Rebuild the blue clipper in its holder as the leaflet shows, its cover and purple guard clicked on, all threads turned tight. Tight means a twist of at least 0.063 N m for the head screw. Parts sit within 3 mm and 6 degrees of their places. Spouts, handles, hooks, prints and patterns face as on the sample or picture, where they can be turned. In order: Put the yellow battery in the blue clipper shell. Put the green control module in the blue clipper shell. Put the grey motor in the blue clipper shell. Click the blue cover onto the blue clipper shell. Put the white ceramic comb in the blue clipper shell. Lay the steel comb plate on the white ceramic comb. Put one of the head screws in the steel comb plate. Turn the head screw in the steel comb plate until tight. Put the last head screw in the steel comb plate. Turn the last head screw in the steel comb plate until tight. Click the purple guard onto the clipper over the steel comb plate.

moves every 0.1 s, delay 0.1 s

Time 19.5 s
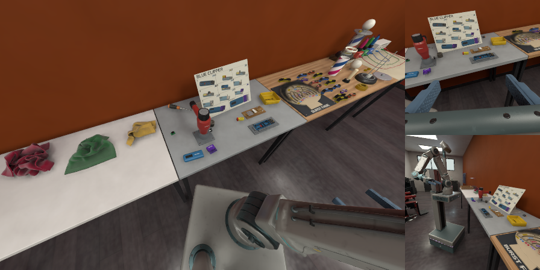C554 R612609274481532593598500520110e570523239

hold
B500500497
B502500491
B504500480
B506500468
R500500500 B507500457
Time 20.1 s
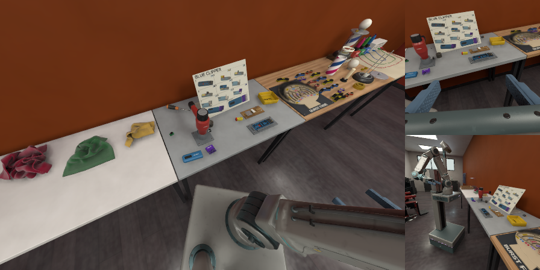C554 R612609274481532593598500520110e570523239

B509500449
B511499441
B512499434
B513499426
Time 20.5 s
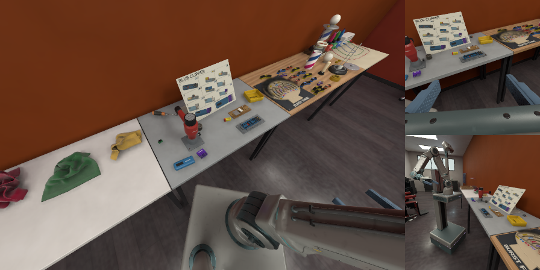C554 R612609274481532593598500520110e570523239

R500500499 B514499421
B515499417
B516499414
B516499411
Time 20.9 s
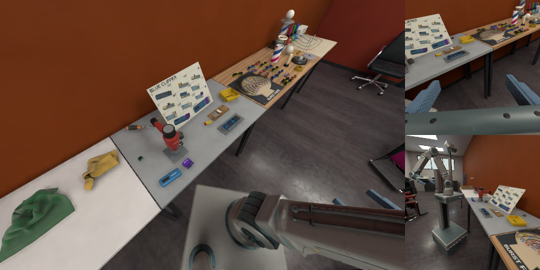C554 R612609274481532593598500520110e570523239

B516498410
B516498411
B516499414
B515499418
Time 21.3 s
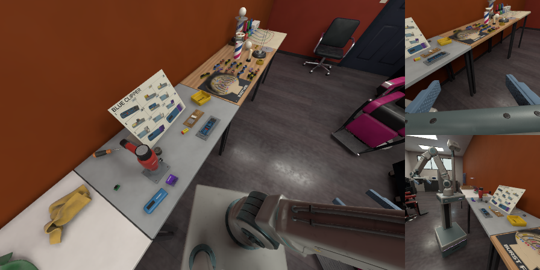C554 R612609274481532593598500520110e570523239

B514499421
B513499426
B512499434
B511499442
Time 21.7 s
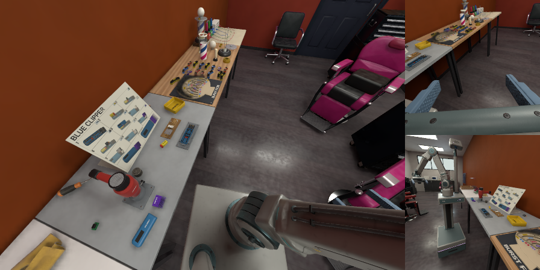C554 R612609274481532593598500520110e570523239

B509499451
B507499460
B505499470
R500500501 B504499480
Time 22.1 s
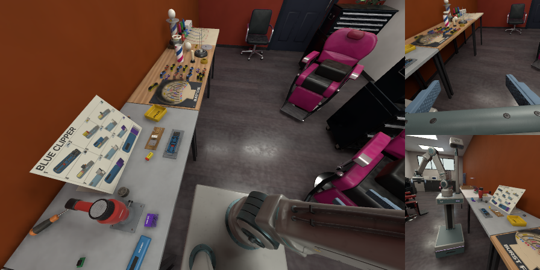C554 R612609274481532593598500520110e570523239

B502499490
hold
hold
R494502507500496500500 B500500500
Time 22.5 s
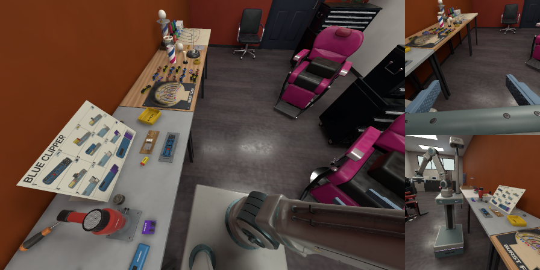C554 R612609274481532593598500520110e570523239

R488506516499491500500
R478511529498483499500
R469515538497478499500
R461519544497473498500
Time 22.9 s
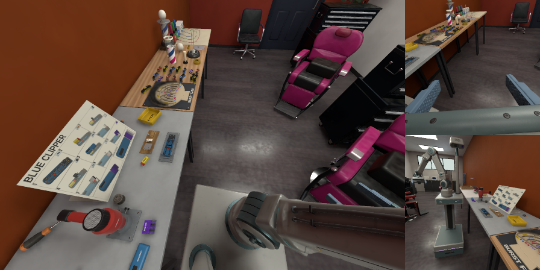C554 R608611280471533590595500531110e572523240

R457521546497471498500
R454522545497471498500
R452523543497472498500e519506517
R448523539498472497500e520507519
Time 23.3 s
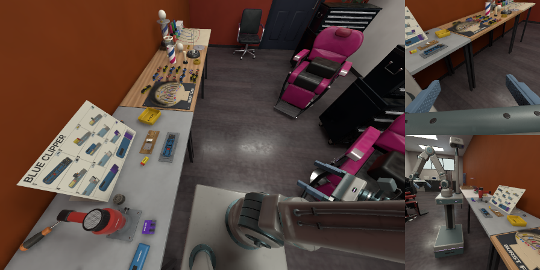C554 R591619298440538571576500565110e578524247

R446523536498472497500e521508523
R444523533498473496500e520508528
R443522530498474496500e519509531
R441521526499475496500e518511535
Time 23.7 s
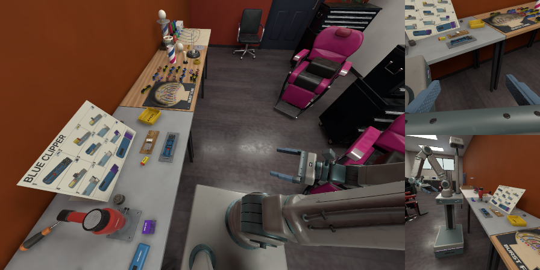C554 R569628312419543541546500589110e586527256

R440520524499475496460e516513540
R438520522499476496460e513514545
R437519520500477496460e509515550
R437518518500477496474e504516554
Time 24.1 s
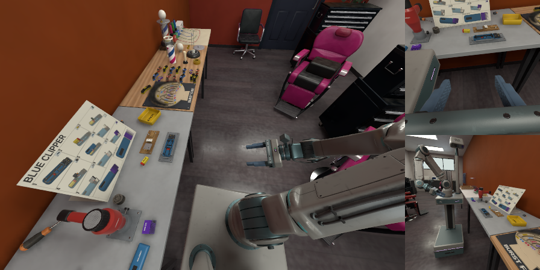C554 R545637321413548510512500599070e593532272

R437517516500478495500e497517558
R436517515501479495500
R435516513501479496500
R435515512501480496500
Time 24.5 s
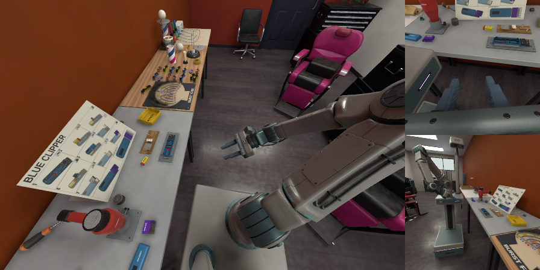C554 R519644327417553483480500598044e592539295

R436515512502481496500
R436514510502481496500
R436514509502481496500
R435513508503482496500
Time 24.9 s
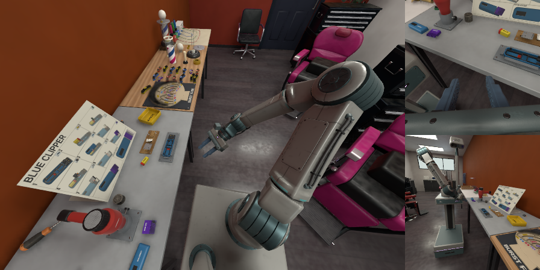C554 R494650331428557462453500588044e578547319

R434513507503483496500e443521537
R435513506503484497500e440522531
R435513507503484497500e437523526
R435513506504485497500e435522519
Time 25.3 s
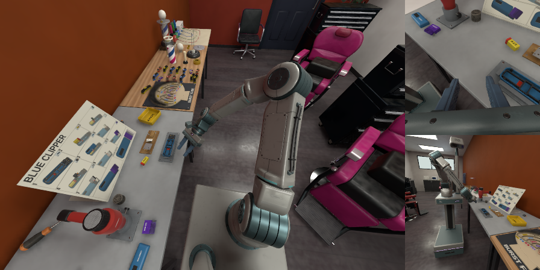C554 R468655334442562447433500574044e555555334

R435512505504485497500e434524514
R436513504504486497500e434527509
R436512504504486497500e434530504
R438513503505488498500e437532500
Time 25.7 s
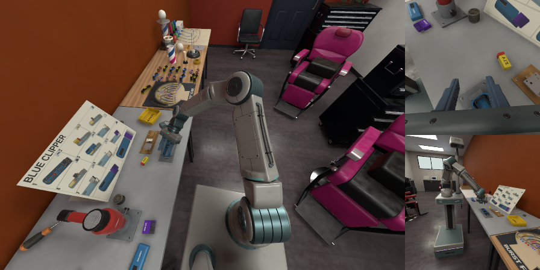C554 R442660336457567439418500558044e528565341

R443512502505489498500e442531496
R456510501504492499500
R470506500502495499500
R486503501501498500500
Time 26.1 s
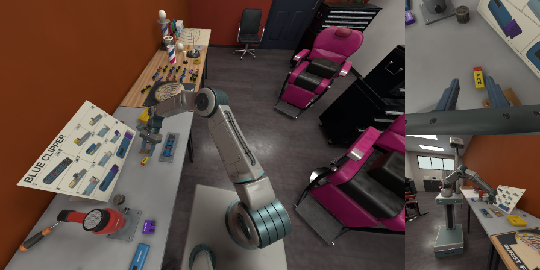C554 R420665336469571437410500544044e505577340

hold
hold
hold
R500500500
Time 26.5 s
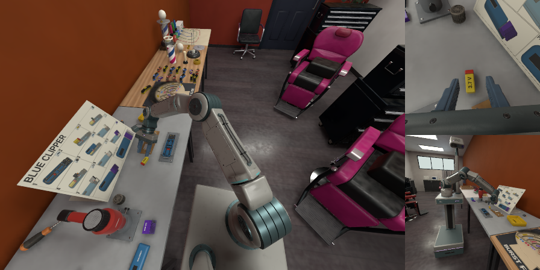C554 R416666337471572437409500542044e501580339

R500501499
R500506495500499500500
R500512491
R499519487500499500500
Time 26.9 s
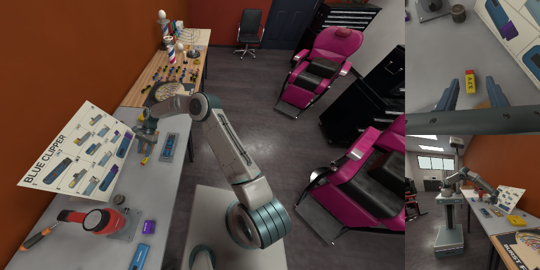C554 R416668335471572437409500542044e501580339

R498523486500499500500
R498521488
R498516492500499500500
R499508496
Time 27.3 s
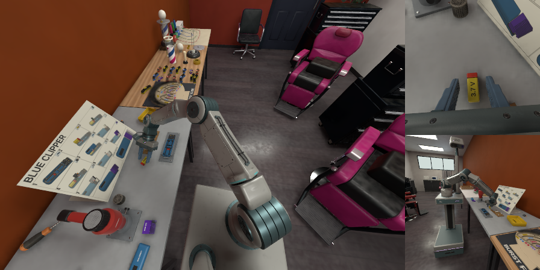C554 R415676330472572436409500541044e499584339

hold
R500501500
R500500500500500500460
R500500500500500500460
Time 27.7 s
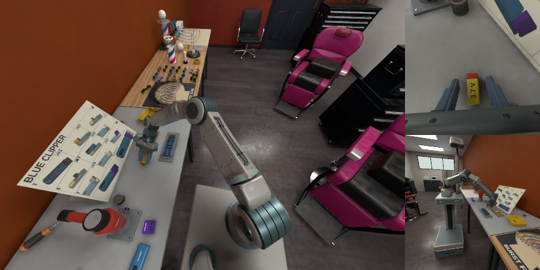C554 R415677330472572436408500540044e498585339

R500499500500500500460
R500500500500500500482
hold
R501500500
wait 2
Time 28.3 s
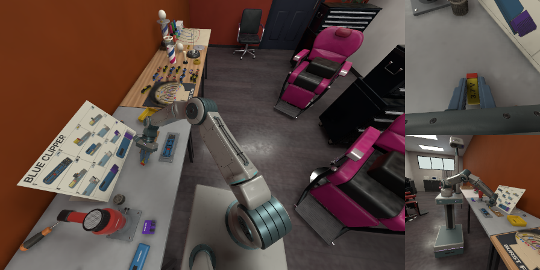C554 R415677330472572436408500540018e498585339

hold
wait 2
R500494500500503500500
R500489501501506500500
R501488503502513499500
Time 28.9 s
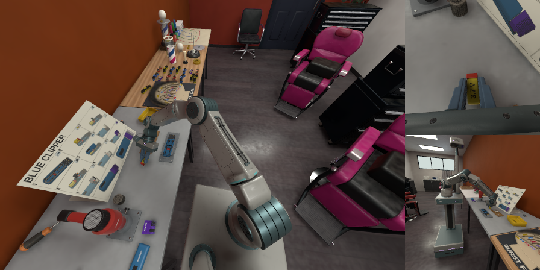C554 R415676330471572437409500542018e499585339

R502492505503520498500
R504494506503525498500
R505494506503528498500
R505493507503529497500
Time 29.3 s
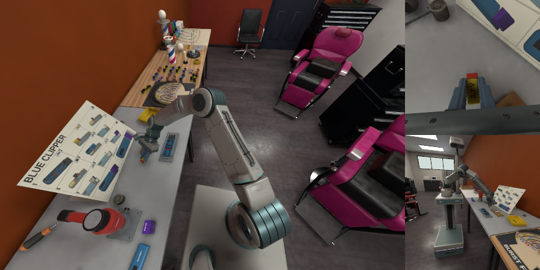C554 R416673332457575450425500566018e504575338

R505493507503528497500
R505493507502528497500
R506494507501528497500
R507494507501529498500
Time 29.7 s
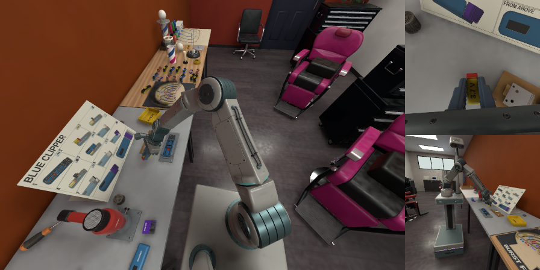C554 R418671335445579473456500590018e510563334

R507493507501529498500
R508493507501528498500
R508494507500528498500
R509495507500528498500
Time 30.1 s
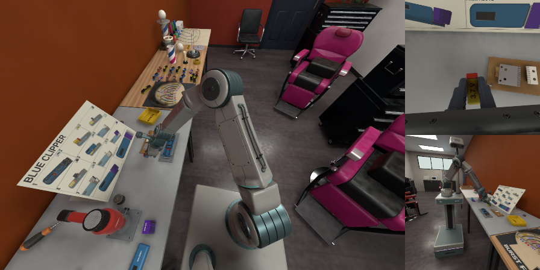C554 R421668338441581497494500600018e512555330

R510494508500529499500
R511495507500529499500e496488487
R511496506500529500500e494490488
R511496506500528500500
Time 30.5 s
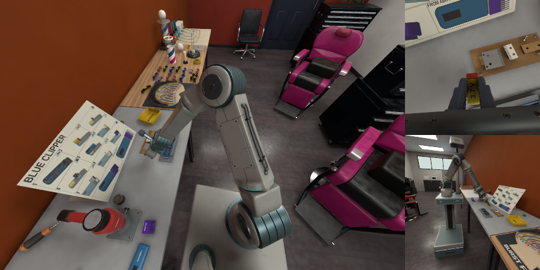C554 R425667341446582519534500594018e512550325

R513496506500528501500
R514497507500529501500
R515498506501529501500
R514499506502529501500
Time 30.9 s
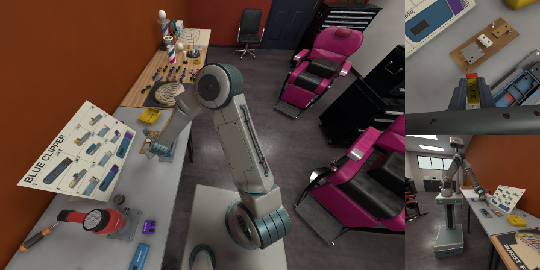C554 R431665344459581542572500570018e508547320

R515500505502528502500
R516501506502528502500
R517502506503529502500
R516503505504529501500
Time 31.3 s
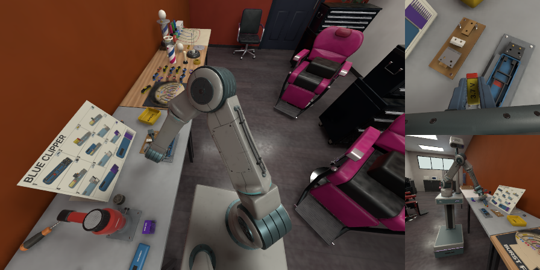C554 R437665346474579555591500542018e505548319

R517504505505528501500
R516504505505527500500
R515504504506524500500
R511504502505519500500
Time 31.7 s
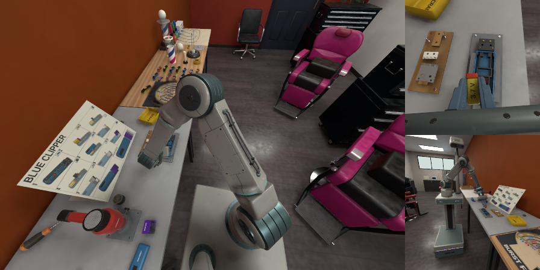C554 R444667348497575566600500504018e498551318

R508503502503513500500
R505501501
R502500501501502500500
hold
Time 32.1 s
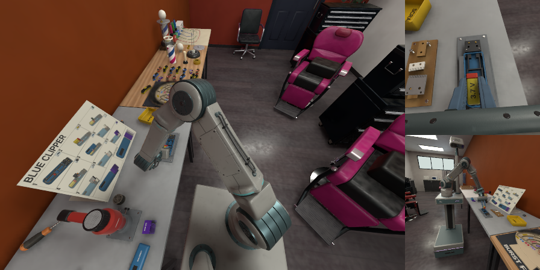C554 R447668348508572569599500489018e494555318

R499500499500500500500
hold
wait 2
R502500501
R504501502
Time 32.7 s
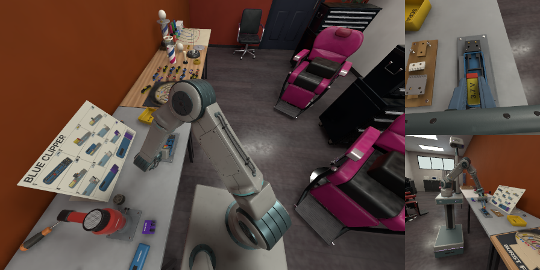C554 R446668348508572569599500489018e493555318

R505502502500499500500
R503503501
R502504501
R501506500
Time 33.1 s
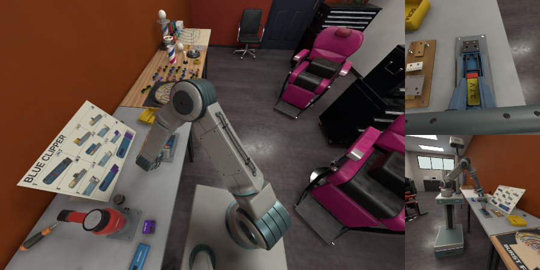C554 R448669349507572569599500490018e494555318

R501506500
R500506500
R500506500
R500506500
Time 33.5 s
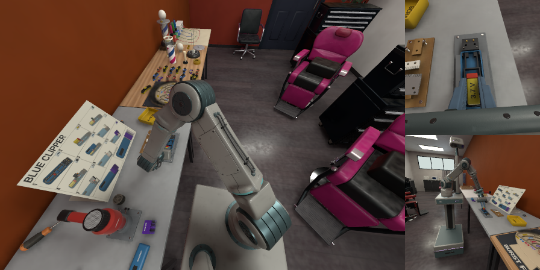C554 R448671349507572569599500490018e493556319

R500506500
R500506500
R500506500
R500506500
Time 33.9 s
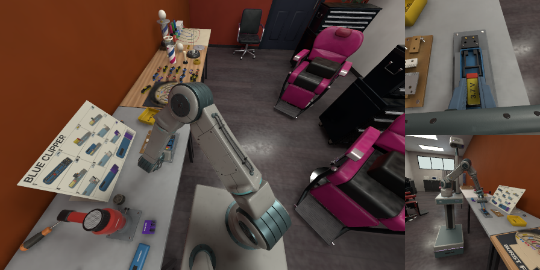C554 R448673349508572569599500489018e492558320

R500506499
R501507499
hold
R500500500500500500500
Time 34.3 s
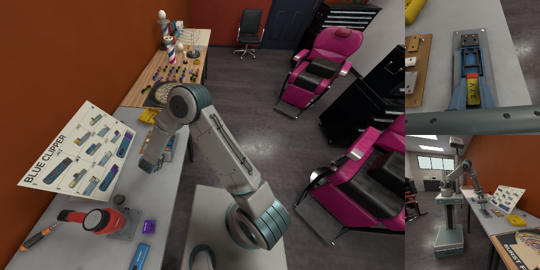C554 R447675349507571570599500489018e491560320

hold
hold
hold
hold
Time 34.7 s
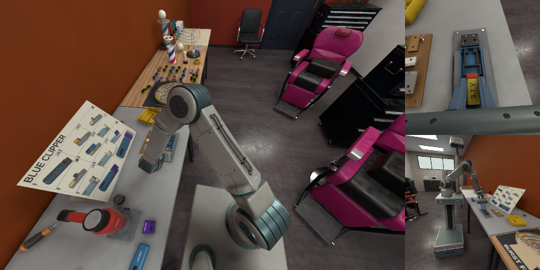C554 R448675349507571570599500490018e491560320

hold
R501500500499500500513
hold
hold
hold
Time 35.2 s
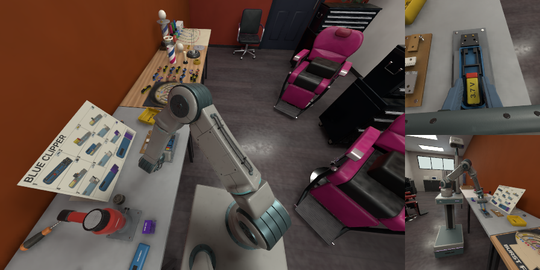C554 R448674349508572569599500489031e491559320

R500501500
R500495499
R499486498
R494470491502500500500
R489456483504499500500
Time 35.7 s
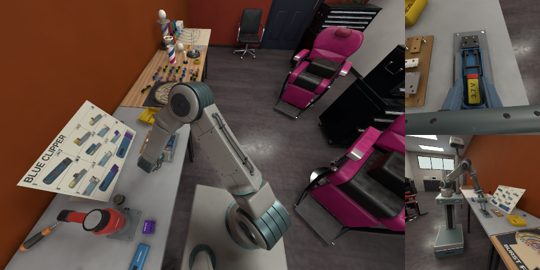C554 R448671348508572569599500489031e492558319

R482448474505497500500
R478446468505496500500
R473450463505495500500
R469454460505494500500
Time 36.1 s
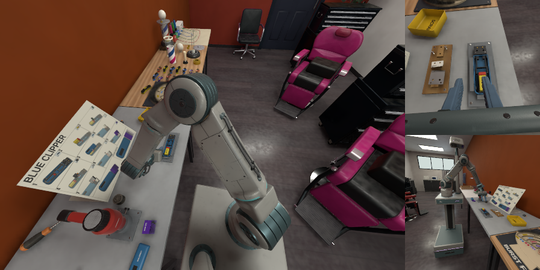C554 R440651338504567574600500494031e494546309

R466459457505493499500
R464462455505492500500
R463467453504491500500
R461471451503489500500e488499480
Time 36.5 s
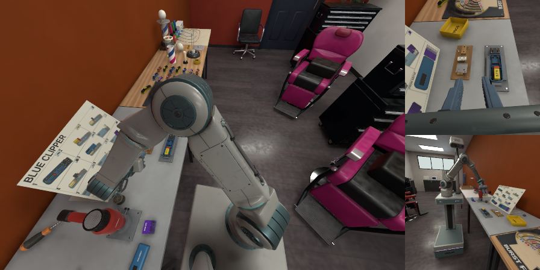C554 R427635321497562578600500504031e492540297

R461475449503488500500e486502482
R460478448503486501500
R461480446502485501500
R461483444502484500510
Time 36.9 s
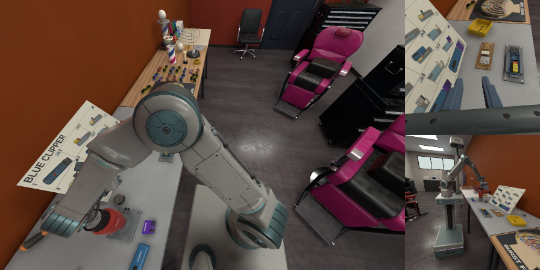C554 R411625300482559579598500522031e486540289

R462485442501483500500
R464489440501481501500
R467492438501480501500
R470496436500478501500
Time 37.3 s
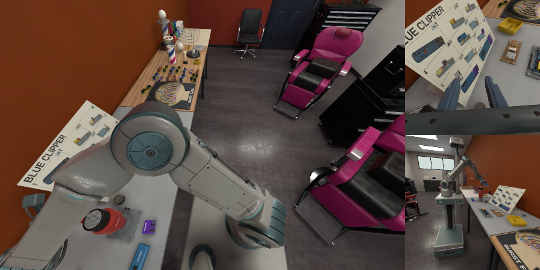C554 R396620277464558573590500545041e480542280

R475503434500477500500
R482510433499476500500e487509486
R489521434499475499500e487511489
R495532438499474499500e486513493
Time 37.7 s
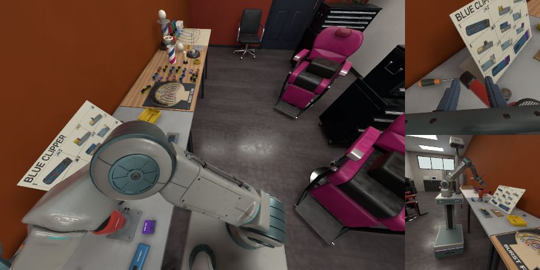C554 R387622250443558558571500570041e475545273

R500544447499472499500
R501552454499471499500
R500557462499471498500
R497558467499471497500
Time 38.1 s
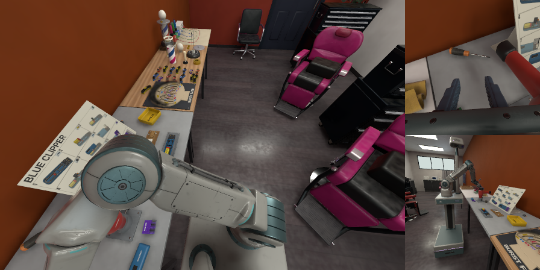C554 R387639229426560532540500592041e469551271

R495556473499471497500
R493552478499473497500
R494542484500478497500
R495529489500484498500
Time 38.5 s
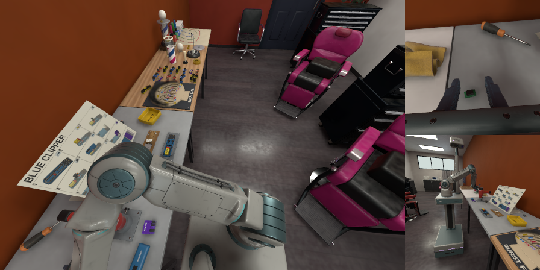C554 R385661218423563502503500600041e461563275

R498515494500491499500
hold
R500501500
hold
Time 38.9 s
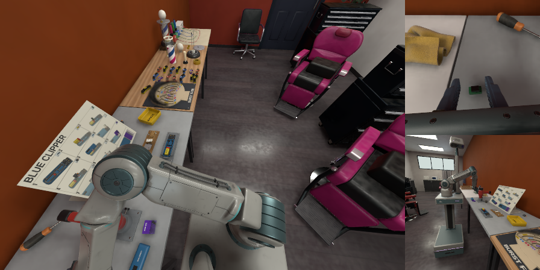C554 R384667216424564494492500600041e459569277

hold
R499506501
R499512501500499500500
R497519502500498500500
R495520501
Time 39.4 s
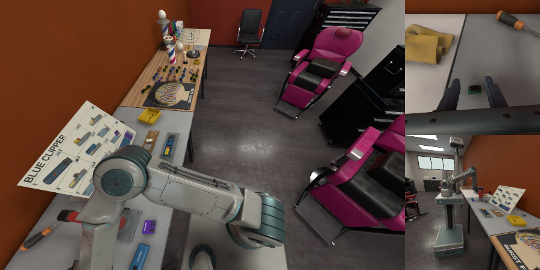C554 R383669216424565494492500600041e458571278

R494519501
R495514500
R497508500
hold
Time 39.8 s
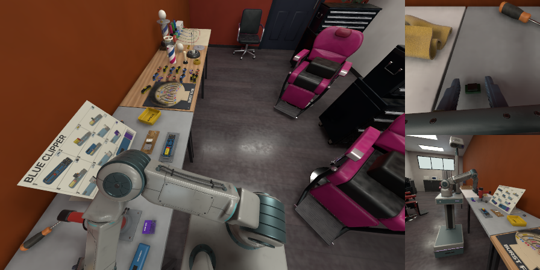C554 R381676216424564492490500600041e455578278

hold
R501499500500500500460
hold
hold
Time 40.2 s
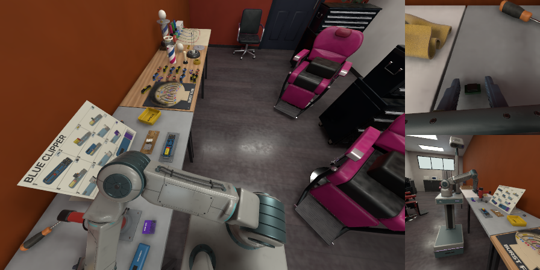C554 R381677216424564492490500600036e455578278

R500500500
hold
hold
R500491501500502500500
R501479503500506500500
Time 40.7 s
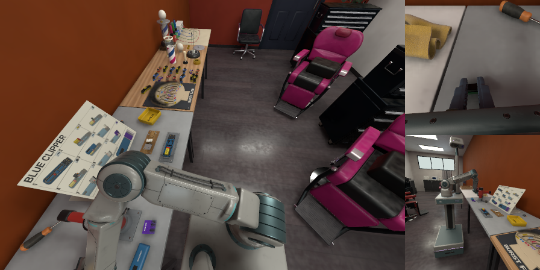C554 R381677216424564493490500600015e455578278

R501463508500514499500
R502452514500521499500
R502442519500527498500
R503439525499529498500
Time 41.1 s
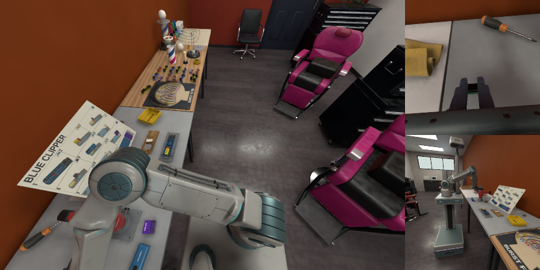C554 R382662220425565508511500599015e458569275

R503437531499530498500
R505440539499530498500
R506444546500529499500
R509451554500528499500
